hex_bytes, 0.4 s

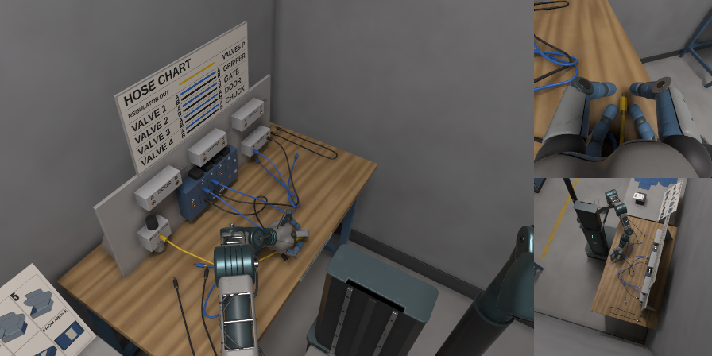R 123 1114 885, 63 59 51, 13 57 -81, 38, tips 0 -29 157, 29 0 157, 0 29 158, -28 0 158. Base. Camera 1146, 1 69 73, 100 -1 0

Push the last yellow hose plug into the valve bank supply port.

7C283F840800800800C22800800800800800800800800800800800800800800800
